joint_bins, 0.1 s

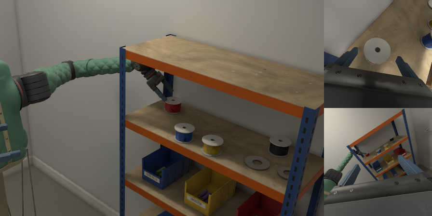R joints 35 40 -7 142 -83 58 12, 518 -111 266, 22 97 -7, 93 -23 -27, 110. L joints 109 133 -92 126 74 -64 17, 353 826 82, 65 29 -71, 40 -91 0, 110. Torso joints 798. Camera 1493 -589 867, -58 70 -43, 75 65 5

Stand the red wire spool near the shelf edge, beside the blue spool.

128 128 128 128 128 128 128 255 128 126 125 126 124 130 131 255 128
